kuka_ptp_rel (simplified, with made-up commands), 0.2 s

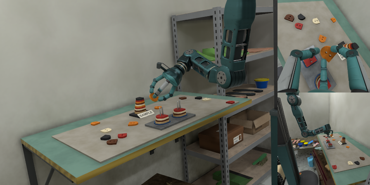R joints 15 6 107 67 -111 49, 478 80 145, 55 47 -69, 59 -80 -7, 38, tips 0 -22 150, 27 15 153, -26 15 153. Torso joints 832. Base. Camera -428 905 409, 77 -61 -20, -64 -76 -11

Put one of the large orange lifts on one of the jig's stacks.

PTP_REL {A1 -1.59, A2 2.00, A3 -1.21, A4 3.14, A5 0.88, A6 20.39}
GRIP(23.6)
